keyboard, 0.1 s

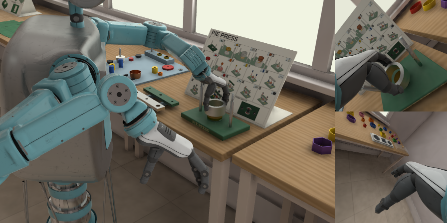R 16 488 668, 0 100 0, 99 0 -15, 96, tips 15 -12 123, 21 106 124, 4 106 125. L 183 629 1337, 1 100 0, -80 1 -61, 70, tips 15 -4 125, 24 -89 126, 6 -90 125. Base. Camera 710, 1 44 90, 100 -1 0

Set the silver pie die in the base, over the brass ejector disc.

L> f2 x15
